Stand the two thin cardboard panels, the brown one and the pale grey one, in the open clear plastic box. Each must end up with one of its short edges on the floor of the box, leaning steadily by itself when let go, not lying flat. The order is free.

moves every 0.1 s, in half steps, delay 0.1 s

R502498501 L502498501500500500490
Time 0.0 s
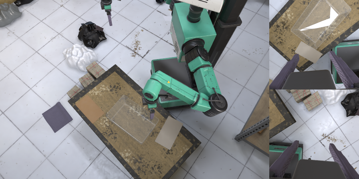C563 R450752509500600500488500599080e516702542 L510751344500600500488500599080e581714335

L498512496501498505500
L493532489503498511500
L484558479504496521500e533544515
L475580472505494531500e548566525
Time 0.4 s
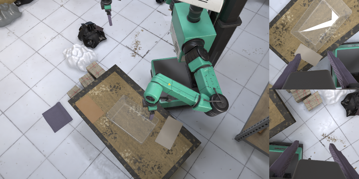C563 R450752509500600500488500599080e516702542 L509755343495600501487498599070e583716336

L465590473506492538500e550570534
L459590479505492540500e543562537
L449582489503492539500e533548531
L439574497500492539500e525532524
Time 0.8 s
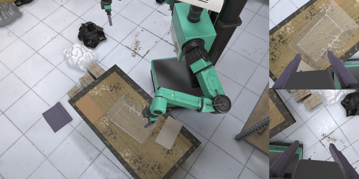C563 R450752509500600500488500599080e516702542 L501774338469595505483489598070e592729342

L428564509496492539500e505520512
L415554520495490536500e484514500
L403538532494490531500e459510488
L400522541492488525500
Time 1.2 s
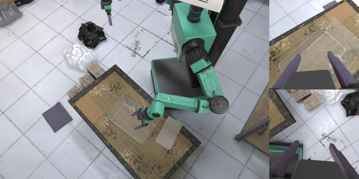C563 R450752509500600500488500599080e516702542 L485788340446584500480487597070e593734344

L403510543492488518500
L410502540493490512500e418530498
L411494538495488509500
L405490544494488506500
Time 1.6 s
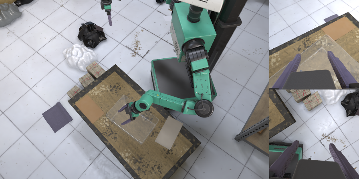C563 R449752509500600500488500599080e516701542 L465790349438578491473490596070e577737341

L400488548494488503500
L400484548494488499500
L403482548495486497500
L401480547496486495500
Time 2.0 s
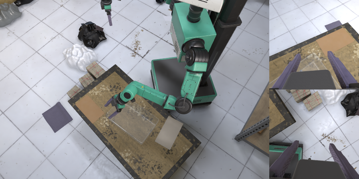C563 R449752509500600500488500599080e516701542 L444788358439577482465494593070e555750352

L401480547497486494500
L402480545497486494500
L414482540497486494500
L434484531497490494500
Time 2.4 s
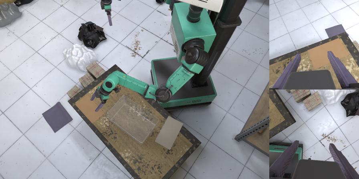C563 R449752509500600500488500599080e516701542 L423785368446580475455498589070e531749368

L459486518499492495500
L483492506
hold
L501498498
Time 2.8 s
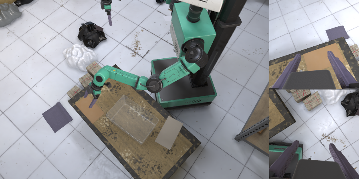C563 R449752509500600500488500599080e516701542 L416784371450582471451501587070e519741379

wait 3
L503496499
hold
hold
L503498499
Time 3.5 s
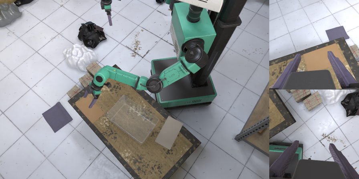C563 R449752509500600500488500599080e516701542 L416783371450581471451500587070e519741379

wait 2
R501504498e498506499 L503504499e499504497
R501514498e498518499 L503514499e499516497
R501528498e498530499 L501528498e500528500
R502538501e498540499 L500538500e499538502
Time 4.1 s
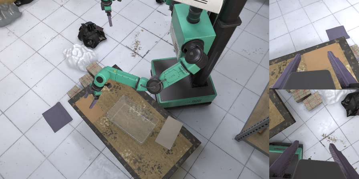C563 R449754509500600500488500599080e516703542 L416786371450581471451500587070e519743378

R502548501e498546499 L502548501e501544503
R502552501e498548499 L502552501e501546503
R501550498e498546499 L501550498e501546503
R501544498e498546499 L501544498e499546502
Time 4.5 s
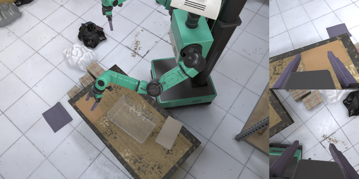C563 R449765509500600500488500599080e516712542 L416797371450581471451500587070e519752379

R503544499e498546499 L503544499e499546502
R503544499e498546499 L503544499e499544502
R502542501e498544499 L501542498e499542502
R500540500e498544499 L500540500e499542502
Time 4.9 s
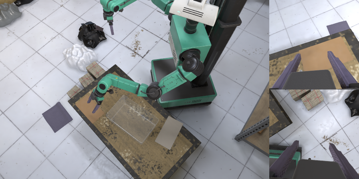C563 R450775509500600500488500599080e516722542 L416806371450581471451500587070e519762379

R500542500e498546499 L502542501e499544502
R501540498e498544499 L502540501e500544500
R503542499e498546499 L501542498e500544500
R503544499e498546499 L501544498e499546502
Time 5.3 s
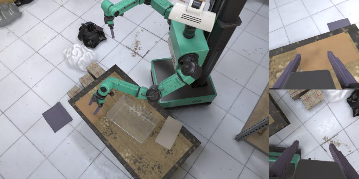C563 R449784509500600500488500599080e516732542 L416816371450581471451500587070e519771379

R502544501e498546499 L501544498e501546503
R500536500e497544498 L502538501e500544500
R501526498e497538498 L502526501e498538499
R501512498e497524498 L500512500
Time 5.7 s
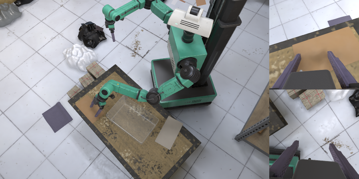C563 R450793509500600500488500599080e516741542 L416825371450582471451500587070e519781379

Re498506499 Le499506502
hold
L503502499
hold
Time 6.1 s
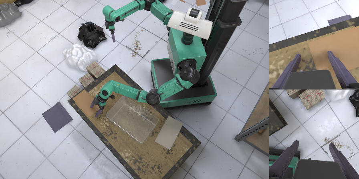C563 R449794509500600500488500599080e516744542 L416826371450581471451500587070e519784378

hold
L489496515500506504500
L476492533499510506500
L468490544496512507500
L467494545496512507500
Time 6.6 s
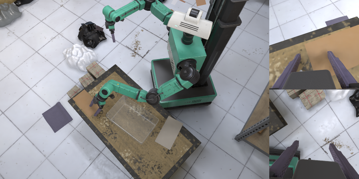C563 R449794509500600500488500599080e516744542 L414825374447580473454500589070e518784380

L477506531497510505500
L489512515
L498510503
L500502500502500501500
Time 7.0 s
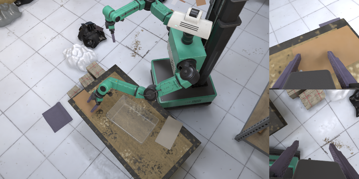C563 R449794509500600500488500599080e516744542 L408826381443578474460501592070e516782385

hold
hold
L502500501
L502510501
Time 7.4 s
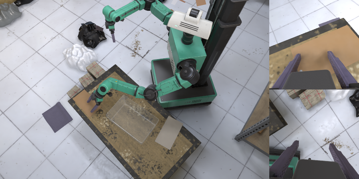C563 R449794509500600500488500599080e516744542 L408827381442578475460500592070e516782385

L503520502
L502520501
L503522502
L507518508502502497500
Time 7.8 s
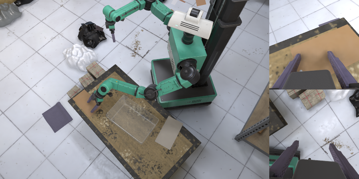C563 R450794509500600500488500599080e516744542 L408828381441577474460500592070e516782386

L513518517503506495500
L523516532504510493500
L531516546502512492500
L539516557502516492500
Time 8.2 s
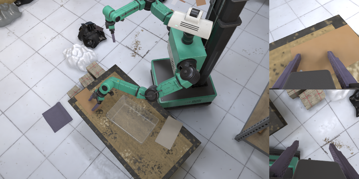C563 R450794509500600500488500599080e516744542 L411828385441578478464500593070e517784385

L542516566503518490500
L543516569504520489500
L545516570503520490500
L545516570503520490500
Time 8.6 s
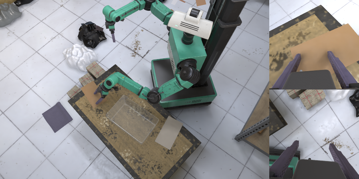C563 R450794509500600500488500599080e516744542 L418828399442580486477500597070e521789383

L545514570502520489500
L542514571502520489500
L542514571502520489500
L544514572502522489500
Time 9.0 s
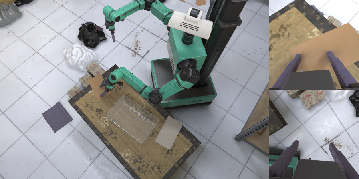C563 R450794509500600500488500599080e516744542 L426828413444582494490500599070e524793384

L545512570502520489500
L540512563501518491500
L533512554501516491500
L525512540500512493500
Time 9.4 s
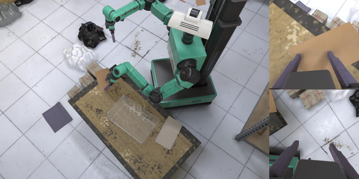C563 R450794509500600500488500599080e516744542 L434828426447585501503500600070e525795387

L519512527501508494500
L511512513
hold
L505512503
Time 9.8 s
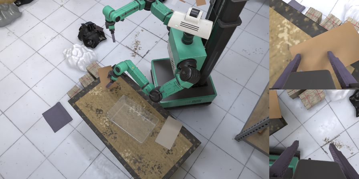C563 R450794509500600500488500599080e516744542 L436828431449586504507500600070e526795388

hold
R500500500500500500490 L505508503
L503490495
L500466484
L495438458499500497500
L493424436
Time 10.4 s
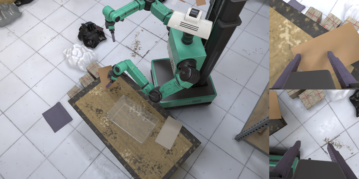C563 R449795509500600500488500599070e516744542 L436825429450586504508500600070e525795388

L492424422499498497500
L496432412499498495500
L500440408500498493500
L504442405501498494500
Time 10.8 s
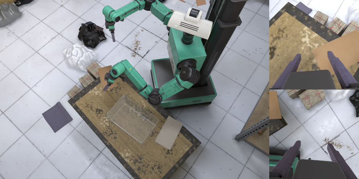C563 R449794509500600500488500599070e516744542 L435810414452588503507501600070e522790381

L511448405501498494500e502472453
R501500498 L517452403501500494500e508474451
R499508495494502503500 L527458402503500495500
R494516487485504503500 L536464403504498493500
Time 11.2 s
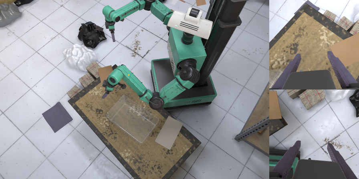C563 R449794509500600500488500599070e516744542 L437799393456590504506499600070e523784371

R476524470475508504500 L547470407505498491500e529486445
R458532448469510505500 L557476410508500491500e542476427
R445538431467512504500 L568484415509500492500e561468415
R440542424467514504500 L577490422510498490500e578462413
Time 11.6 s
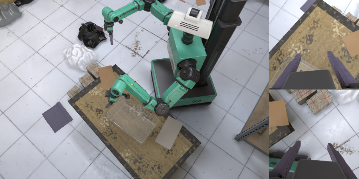C563 R444800503497599484493516598070e515746541 L447792374461592507506494600070e529781359

R445546424466514506500 L583496428510498490500e589454418
R452548428465516508500 L589500434510498490500e598454430
R461546436465516508500 L593502439512498491500e601456445
R467542446465514508500 L596502442510498490500e595470465
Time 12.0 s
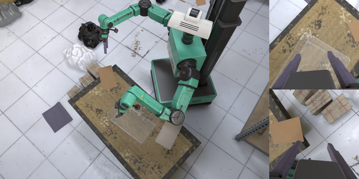C563 R433810487492592461502539592070e508751534 L464791358466593514504487599070e548772341

R475534455467514509500 L593502448508498491500e584488482
R481528461467514509500 L592504454507496492500e569510496
R487524467467512509500 L594504453505496491500e563528507
R488524472467512509500 L600504452503494490500e560532512
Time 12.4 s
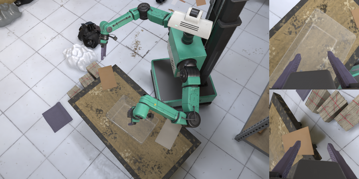C563 R427817477483580442508560580070e508757533 L483791347470594519502481598070e567770337

R491520476466512510500 L604500449501490491500e561526515
R494518478464512509500 L604500449496488491500e562520517
R495516481466512510500 L604500449492486491500e562512517
R497514482467512509500 L602502448489484491500e570502520
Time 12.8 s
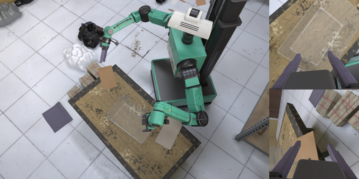C563 R425822471473562426510578562070e510764534 L504791336473595518495480598070e580776340

R498512483467512509500 L599516449486482492500e579500527
R498510483466512510500 L596534450483480493500e586498539
R498510483466512510500 L582560458483482493500e586500547
R497508485466512510500e519560479 L565582468485484494500e571510553
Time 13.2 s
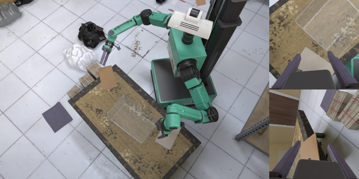C563 R424825467462540417509591540070e513773534 L524794326476597506483490598070e596777346

R497508482466510510500e518568469 L547598479490488494500e549524554
R497510482466510510500e515564458 L531602486493492496500e535526548
R490508473466512510500e506556446 L518592492495496497500e526516536
R485506466469512510500e498548436 L511574497e513516529
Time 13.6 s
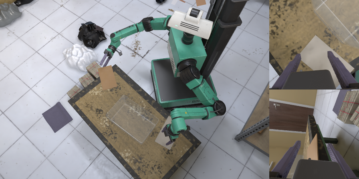C563 R423827464454516413504599516070e517785528 L535814321479598496474498597070e608781357

R487504467478508506500e494530443 L507550500e503522523
R491500476e492514463 L503530499e495520516
R494498487e494504483 L500514500e496512507
hold
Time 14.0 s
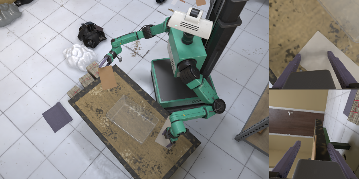C563 R421829457448500414500600500070e516792517 L536826320480598495474500596070e609785362

R500498500
hold
hold
hold
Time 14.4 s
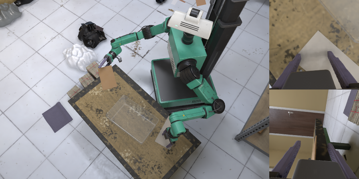C563 R420829457448500414500600500070e516792517 L536827320480598495474500596070e609786362

hold
R501496503 L499498502
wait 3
R500498500499500502460
R500498500499500502460
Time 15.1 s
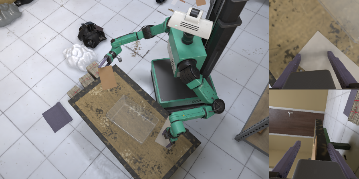C563 R420828457448500414500600500070e516792517 L536827321480598495474500596070e609786362

R500498500500500500460
R500498500500500500460
R502498501500500500470
hold
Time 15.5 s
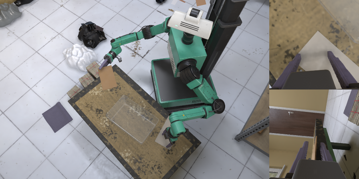C563 R420828457448500414500600500028e516792517 L536827321480598495474500596070e609786362

hold
R500498500
R499490497
R500470493500498500500
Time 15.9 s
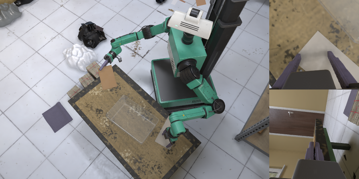C563 R420828457448500414500600500002e516792517 L536827321480598495474500596070e609786362

R503448483502492504500e510498519
R507428465506486506500e499490518
R508418447507480508500e485478510
R508416435508478509500e473468503
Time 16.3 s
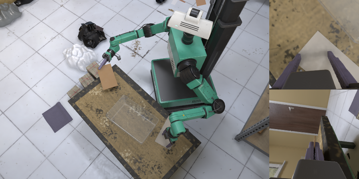C563 R421816451454501411497600503002e517791520 L536826321480598495474500596070e609786362

R509420429510476510500
R511422425512474511500
R514424425512474511500
R514426425514476512500
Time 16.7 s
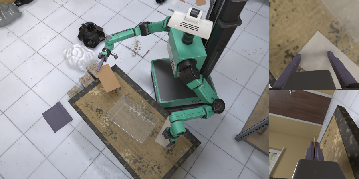C563 R423800436471506404488599509002e510784519 L536827321480598495474500596070e609786362

R514430425515478514500
R516430424517478515500
R518430425519480516500
R520432426520484517500
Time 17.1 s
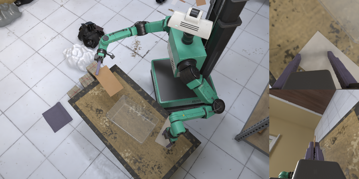C563 R426785420487515402475595518002e502776511 L536827321480598495474500596070e609786362

R523434425522486518500e473440463
R525436425523488520500
R525440425525490521500
R527444421526494522500
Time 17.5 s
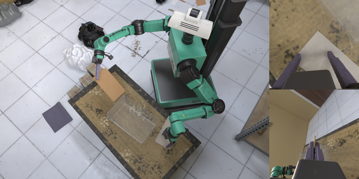C563 R431772403493530405460586530002e496764503 L536827321480598495474500596070e609786362

R528450419525496524500
R529456415524498526500
R530464413524498526500
R534468413524498523500
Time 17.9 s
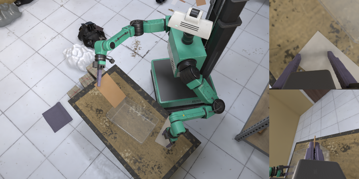C563 R437762385490547412445571544002e495752491 L536827321480598495474500596070e609786362

R536472422522496522500
R534478441518496517500
R527484462512496511500
R514490485
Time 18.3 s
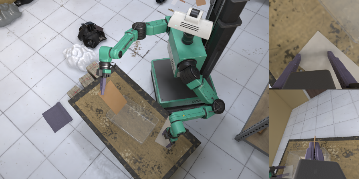C563 R444757370485558420434555552002e498743475 L536827321480598495474500596070e609786362

hold
R501498503
hold
R503500499502500501500e502492497
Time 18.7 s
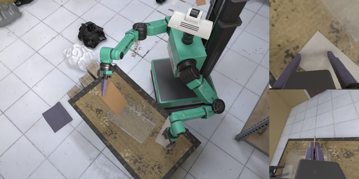C563 R445757369485558420433553552002e499742473 L536827321480598495474500596070e609786362

R508504498507500508500e500490500
R516512493512500516500
R520524489515500522500
R523534488519500527500
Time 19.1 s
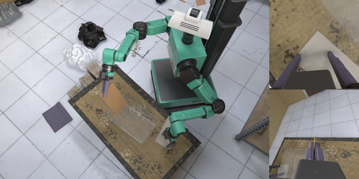C563 R446759368480562424429545555002e499740474 L536827321480598495474500596070e609785362

R523546488520500530500
R519558490521500528500
R512578495518500524500e499514497
R507584500514500520500e498520496
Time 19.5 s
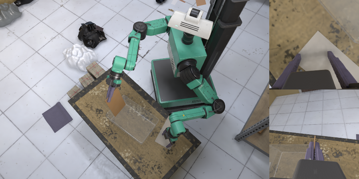C563 R450770365466567434423520560002e499741474 L536827321480598495474500596070e609785362

R502570504507500511500e497522498
R499548506504500505500
R497526505
R498512503
